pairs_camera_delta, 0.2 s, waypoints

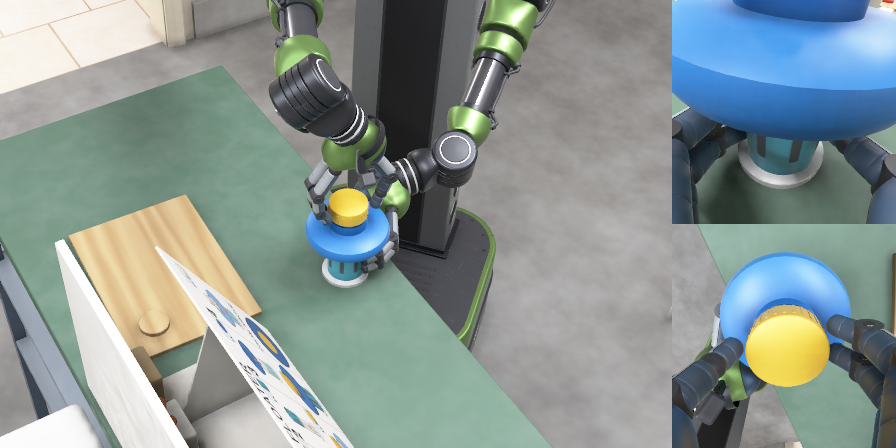R 21 -28 1567, -4 70 71, -95 20 -25, 61, tips 0 -39 146, 12 39 147, -12 39 147. L 19 43 1650, -47 76 -44, -88 -36 32, 49, tips 0 34 145, 12 -32 146, -12 -32 146. Base. Camera 2145, 3 -70 -72

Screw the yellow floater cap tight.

R: position x=+1 y=-2 z=-1 rotation rx=+1.4 ry=-11.9 rz=-12.9 grip=+1 thumb thumb_x=+0 thumb_y=+0 thumb_z=+0 index index_x=+0 index_y=+1 index_z=+0 middle middle_x=+0 middle_y=+1 middle_z=+0 | L: position x=+0 y=+4 z=+5 rotation rx=+0.5 ry=+0.1 rz=-0.2 grip=-15 thumb thumb_x=+0 thumb_y=-21 thumb_z=-5 index index_x=+0 index_y=+18 index_z=-5 middle middle_x=+0 middle_y=+18 middle_z=-4 | base forward=+0 left=+0 turn_left=+0.0
